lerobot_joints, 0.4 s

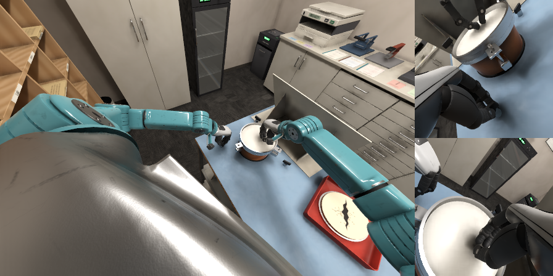R joints 67 2 -81 63 52 -48 17, 531 97 99, 0 1 -100, 67 74 1, 4, tips 16 39 122, 21 56 123, 5 61 123. L joints 21 54 -48 111 28 -49 34, 421 245 32, 0 0 -100, -94 34 0, 2, tips 16 -38 124, 23 -55 125, 5 -55 125. Torso joints 388. Base. Camera 94 48 613, 42 38 -82, 67 -74 0
{"right_j1.pos": 66.5, "right_j2.pos": 1.6, "right_j3.pos": -80.7, "right_j4.pos": 63.2, "right_j5.pos": 51.8, "right_j6.pos": -48.4, "right_j7.pos": 17.0, "right_grip.pos": 4, "right_thumb_x.pos": 15.7, "right_thumb_y.pos": 39.4, "right_thumb_z.pos": 121.5, "right_index_x.pos": 21.0, "right_index_y.pos": 56.4, "right_index_z.pos": 123.1, "right_middle_x.pos": 4.5, "right_middle_y.pos": 60.7, "right_middle_z.pos": 123.4, "left_j1.pos": 21.1, "left_j2.pos": 54.0, "left_j3.pos": -47.8, "left_j4.pos": 111.1, "left_j5.pos": 28.3, "left_j6.pos": -48.8, "left_j7.pos": 33.9, "left_grip.pos": 2, "left_thumb_x.pos": 15.6, "left_thumb_y.pos": -37.7, "left_thumb_z.pos": 123.6, "left_index_x.pos": 22.7, "left_index_y.pos": -54.7, "left_index_z.pos": 124.9, "left_middle_x.pos": 4.7, "left_middle_y.pos": -55.1, "left_middle_z.pos": 125.3, "t1.pos": 387.9, "forward.pos": 0.0, "left.pos": 0.0, "turn_left.pos": 0.0}

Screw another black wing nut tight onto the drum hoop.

{"right_j1.pos": 65.7, "right_j2.pos": 1.2, "right_j3.pos": -81.3, "right_j4.pos": 61.6, "right_j5.pos": 51.7, "right_j6.pos": -47.9, "right_j7.pos": 16.4, "right_grip.pos": 18, "right_thumb_x.pos": 14.8, "right_thumb_y.pos": 31.1, "right_thumb_z.pos": 123.9, "right_index_x.pos": 21.0, "right_index_y.pos": 62.8, "right_index_z.pos": 125.3, "right_middle_x.pos": 4.5, "right_middle_y.pos": 63.2, "right_middle_z.pos": 124.8, "left_j1.pos": 23.8, "left_j2.pos": 57.3, "left_j3.pos": -46.0, "left_j4.pos": 117.3, "left_j5.pos": 32.9, "left_j6.pos": -54.0, "left_j7.pos": 33.9, "left_grip.pos": 0, "left_thumb_x.pos": 18.3, "left_thumb_y.pos": -60.5, "left_thumb_z.pos": 113.5, "left_index_x.pos": 20.2, "left_index_y.pos": -39.7, "left_index_z.pos": 118.6, "left_middle_x.pos": 5.1, "left_middle_y.pos": -45.7, "left_middle_z.pos": 120.9, "t1.pos": 387.4, "forward.pos": 0.0, "left.pos": 0.0, "turn_left.pos": 0.0}
